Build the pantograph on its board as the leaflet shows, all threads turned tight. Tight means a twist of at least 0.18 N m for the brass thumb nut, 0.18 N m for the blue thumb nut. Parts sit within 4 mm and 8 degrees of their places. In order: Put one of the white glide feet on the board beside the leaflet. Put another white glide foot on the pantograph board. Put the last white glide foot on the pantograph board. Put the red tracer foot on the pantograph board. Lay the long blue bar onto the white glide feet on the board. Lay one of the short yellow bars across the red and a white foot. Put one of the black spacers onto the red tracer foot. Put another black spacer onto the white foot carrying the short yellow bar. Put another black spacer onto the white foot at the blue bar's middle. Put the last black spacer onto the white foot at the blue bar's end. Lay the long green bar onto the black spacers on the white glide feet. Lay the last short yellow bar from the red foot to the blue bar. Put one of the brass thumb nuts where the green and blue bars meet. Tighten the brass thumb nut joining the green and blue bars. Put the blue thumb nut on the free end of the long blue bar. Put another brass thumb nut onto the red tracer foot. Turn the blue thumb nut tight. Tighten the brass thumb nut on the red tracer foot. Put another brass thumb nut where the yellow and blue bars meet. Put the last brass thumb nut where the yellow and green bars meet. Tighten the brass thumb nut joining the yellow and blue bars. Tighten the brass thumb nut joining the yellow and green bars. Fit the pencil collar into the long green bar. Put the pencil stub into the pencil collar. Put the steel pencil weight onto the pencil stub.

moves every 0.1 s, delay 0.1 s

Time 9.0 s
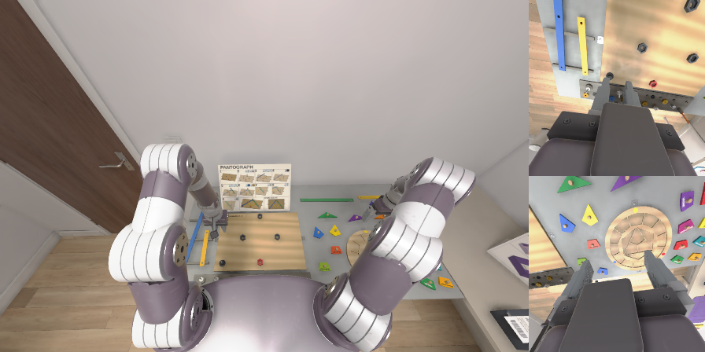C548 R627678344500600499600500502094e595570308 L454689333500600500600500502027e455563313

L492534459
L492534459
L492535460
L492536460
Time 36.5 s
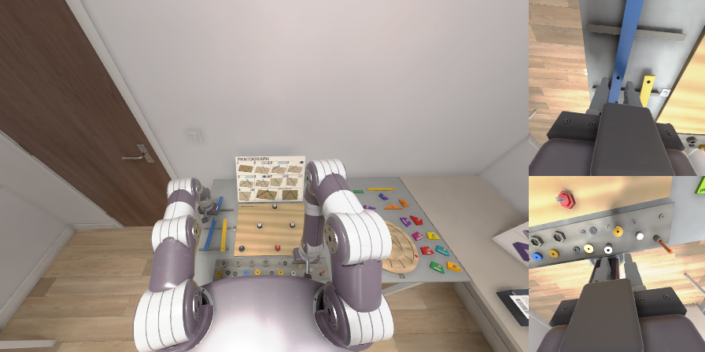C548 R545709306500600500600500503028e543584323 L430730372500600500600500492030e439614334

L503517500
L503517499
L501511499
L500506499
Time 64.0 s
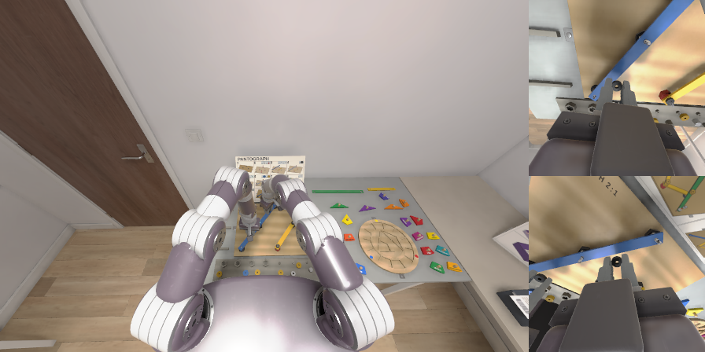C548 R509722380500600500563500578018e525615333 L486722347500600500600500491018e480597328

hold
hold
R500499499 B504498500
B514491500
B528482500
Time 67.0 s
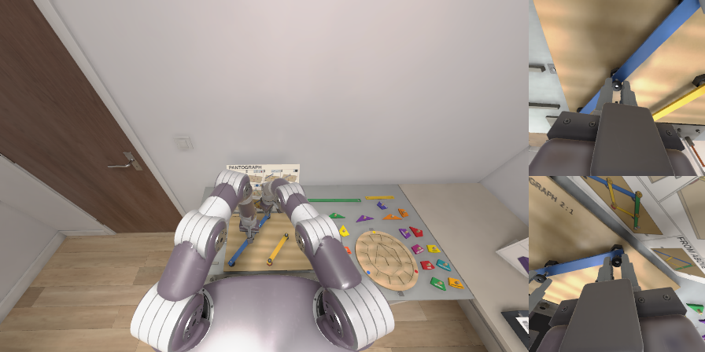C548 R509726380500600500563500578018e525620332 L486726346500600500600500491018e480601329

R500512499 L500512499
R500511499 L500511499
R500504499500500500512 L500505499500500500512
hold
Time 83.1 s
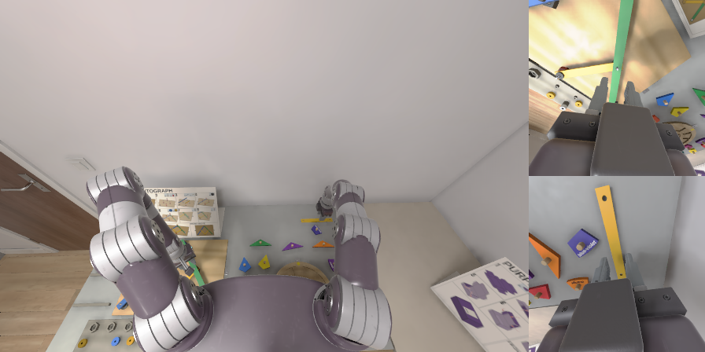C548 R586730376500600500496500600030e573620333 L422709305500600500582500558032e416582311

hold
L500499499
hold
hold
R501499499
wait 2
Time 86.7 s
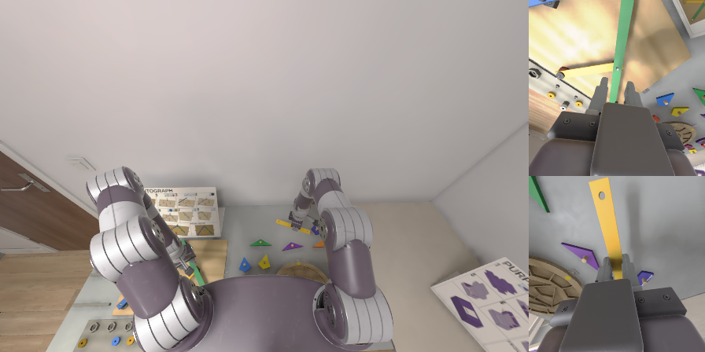C548 R543724355501600501538499593021e545600332 L422709305500600500582500558032e417582312

R450496474499514501500
R451496474499514501500
R451496475500514501500
R450498474500514501500
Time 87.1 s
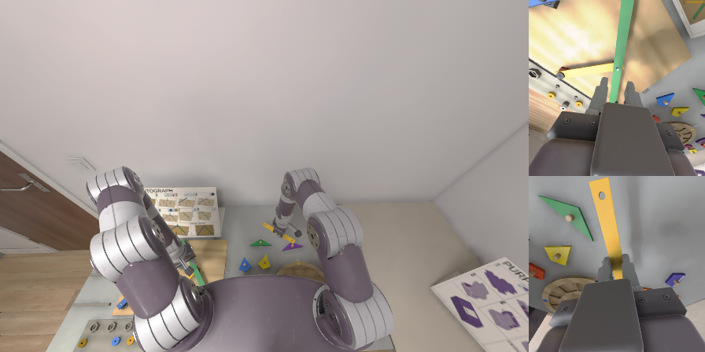C548 R523722345500600500555499583021e529597327 L422709305500600500582500558032e417582312

R450499474500514501500
R450499474499514501500
R452499475499513501500
R460499479500511501500
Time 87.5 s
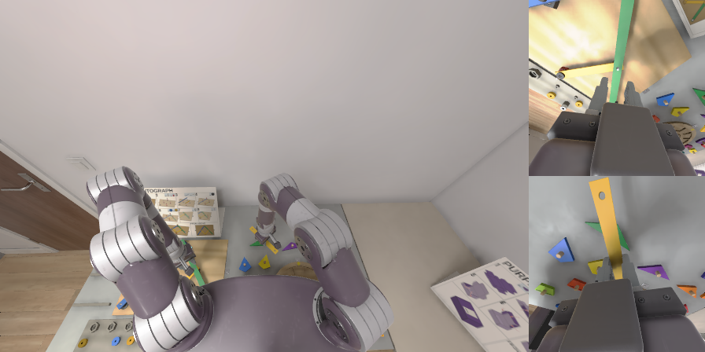C548 R506722336501600501569499572021e512596320 L422709305500600500582500558032e417582312

R471499484500508501500
R485500491
R495500497
hold
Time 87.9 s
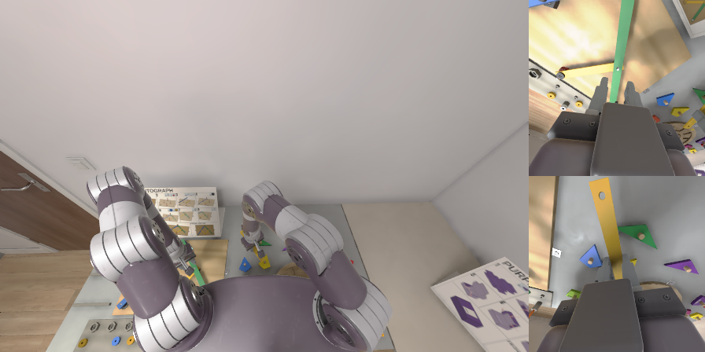C548 R491722328500600500579500562021e504597314 L422709305500600500582500558032e417582312

R501499499500501500500
hold
hold
hold
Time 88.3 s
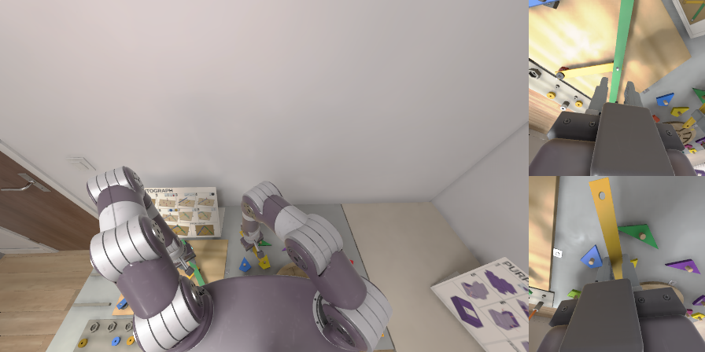C548 R490722328500600500579500561021e503597313 L422709305500600500582500558032e417582312

B498504500
B495512500
B491522500
B488531500
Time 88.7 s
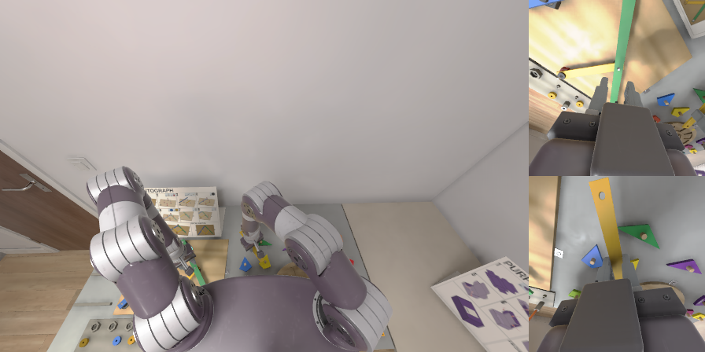C548 R489722328500600500579500561021e501597313 L421708304500600500582500558032e415582311

B485539500
B482546500
B479552500
B477557500
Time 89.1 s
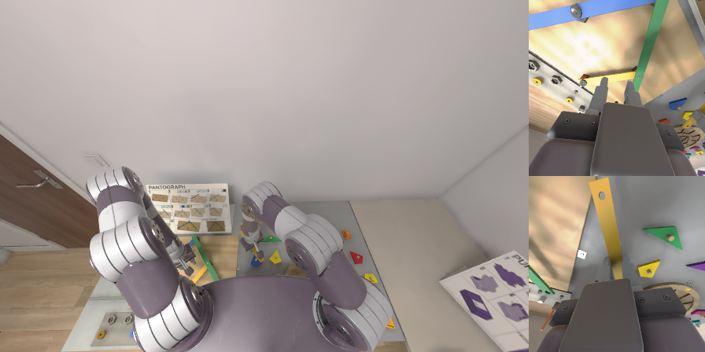C548 R490722328500600500579500561021e503597313 L422709305500600500582500558032e416582311

R500499499 B475562500
B474565500
B473567501
B473567501
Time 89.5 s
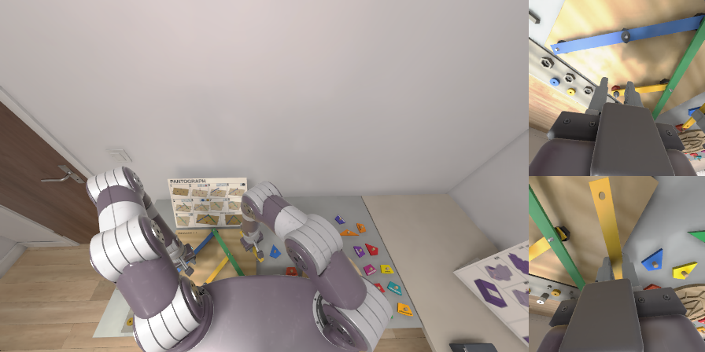C548 R490722328500600500579500561021e503597313 L422709305500600500582500558032e416582312

B474567500
B474565500
B475561500
B477557500
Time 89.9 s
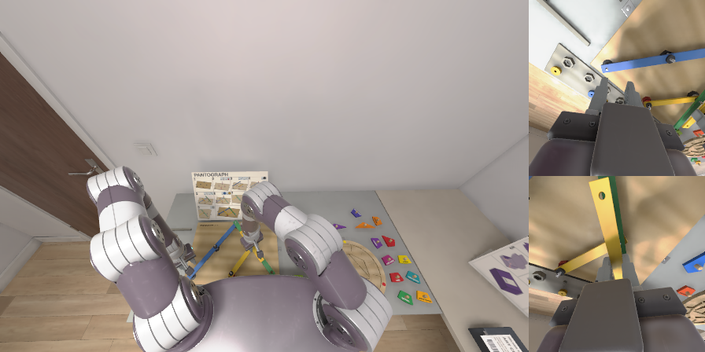C548 R490722328500600500579500561021e504597314 L423709305500600500582500558032e418582312

B480552500
B482545500
B485538500
B488529500
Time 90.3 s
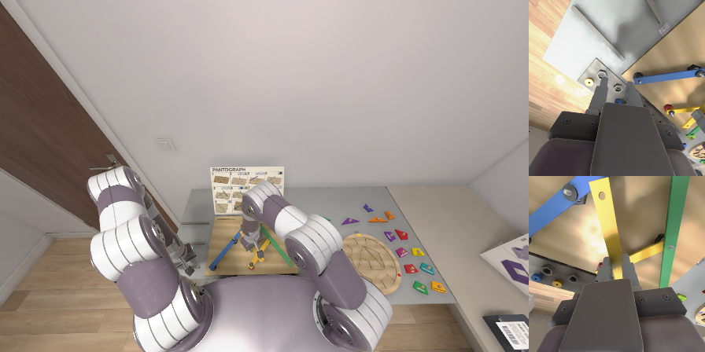C548 R491722329500600500579500561021e504597314 L423709305500600500582500558032e419582313

B492521500
B495512500
hold
hold
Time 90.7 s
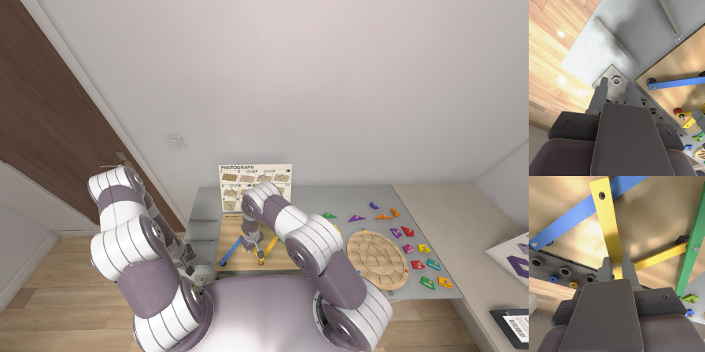C548 R491722329500600500579500561021e505597314 L423709305500600500582500558032e419582313

hold
hold
hold
R499504499
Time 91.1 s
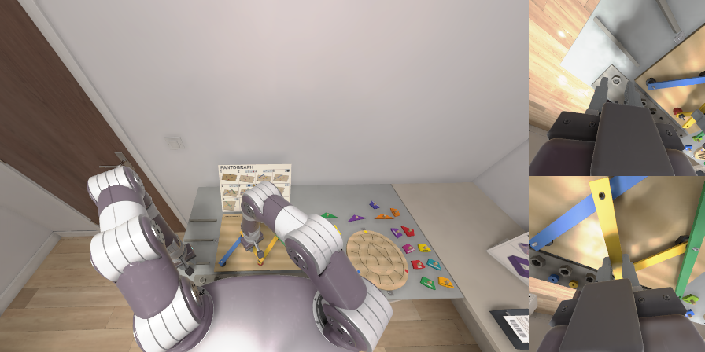C548 R490722328500600500579500561021e503597313 L422709305500600500582500558032e417582312

R499509500
R500512500
R501512500
R501507499
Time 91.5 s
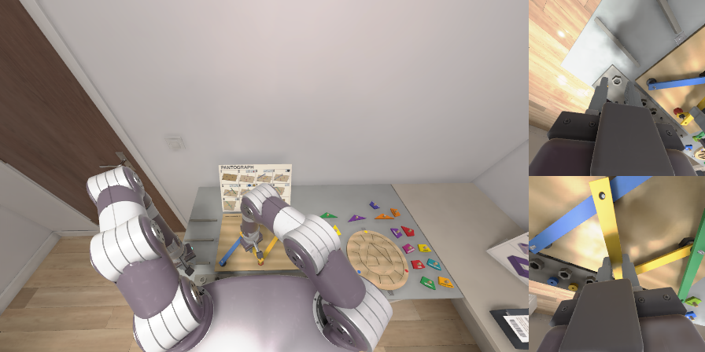C548 R490725328500600500579500561021e503600314 L422709305500600500582500558032e417582312

hold
hold
R501499499
hold
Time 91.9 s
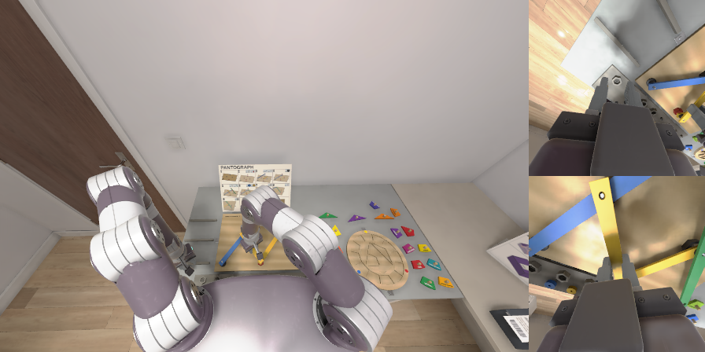C548 R490727328500600500579500561021e502602314 L422709305500600500582500558032e417582312

hold
hold
R501499500
hold
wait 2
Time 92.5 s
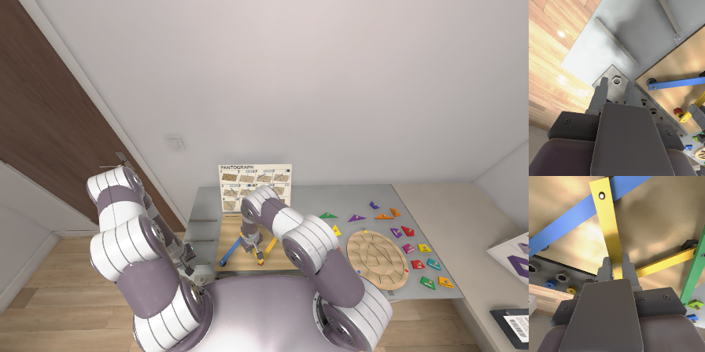C548 R490727329500600500579500561021e503602314 L422709305500600500582500558032e417582312

R502503499500499500500
R502505499
R501505499
R501503499500500500511
hold
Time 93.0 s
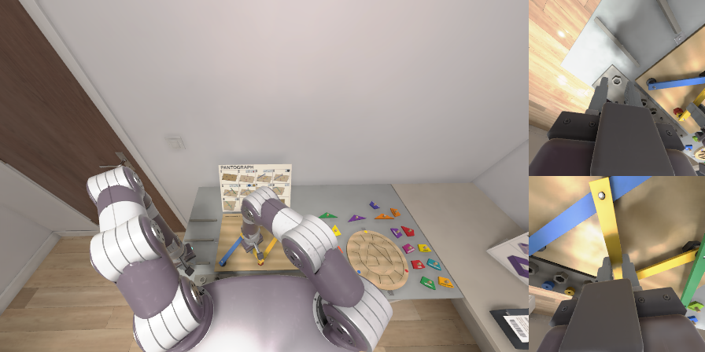C548 R490729329500600500579500562021e502604314 L422709305500600500582500558032e417582312

hold
hold
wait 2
R501491499 L511497509
R503484497500500500504 L522495519
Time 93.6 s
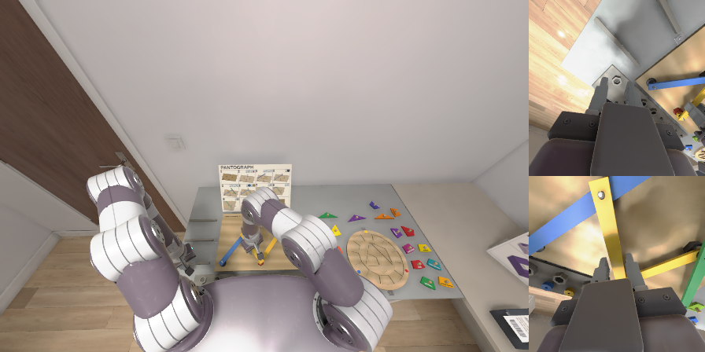C548 R490729329500600500579500562032e502604314 L422709305500600500582500558032e417582312

R515481486 L532496527
R528482473 L535498529
R537488464 L531501525
R540496460e507492499 L523502518e516502507
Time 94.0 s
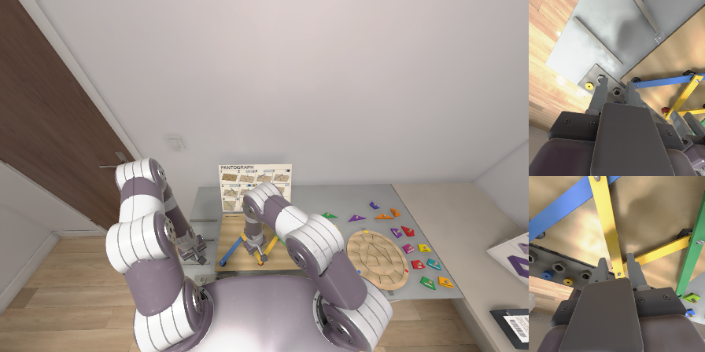C548 R496723323500600500579500562036e504596313 L433708315500600500582501558032e432580319

R541503459500500500500 L512502509
R541507460
R540511461
R539513462 L501499499
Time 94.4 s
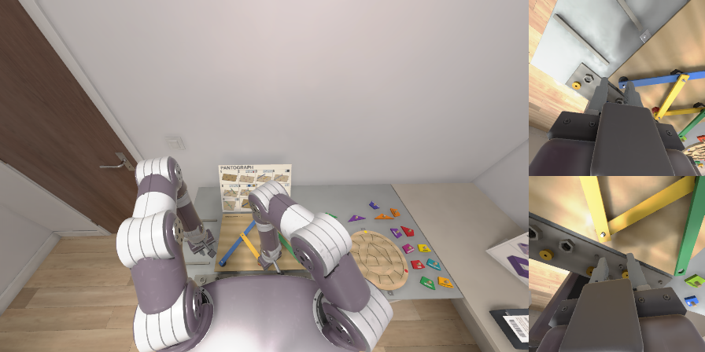C548 R512723307500600500579500562036e508596313 L439709320500600500582500558032e438582322

R531515470
R521516480
R510510490
hold
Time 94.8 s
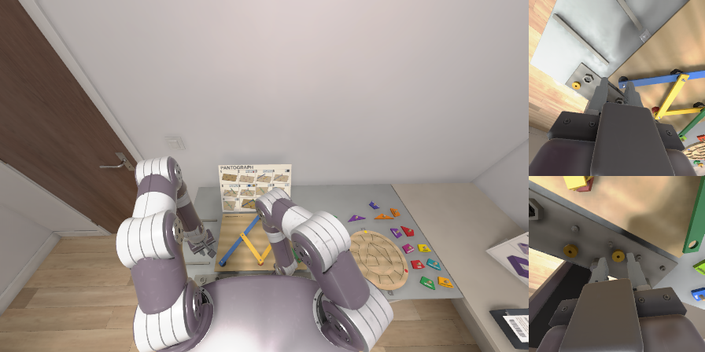C548 R524729295500600500579500562036e511606314 L439709320500600500582500558032e438582322

hold
hold
hold
hold
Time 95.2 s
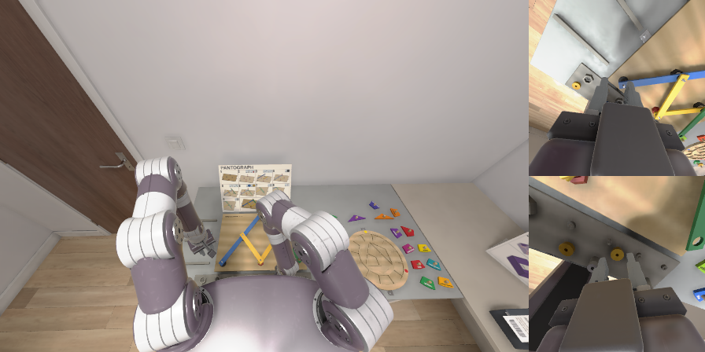C548 R525730294500600500579500562036e511607314 L439709320500600500582500558032e438582322

L502499499
hold
hold
hold
R501514500
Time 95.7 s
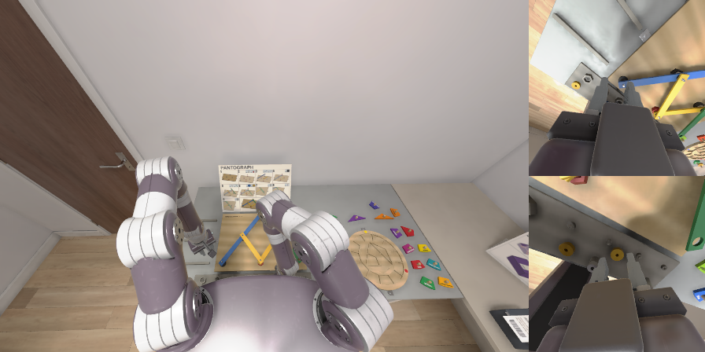C548 R525730294500600500579500562036e511607314 L439709320500600500582500558032e438582322

R501525500
R501520500
R500508500501500500500
hold
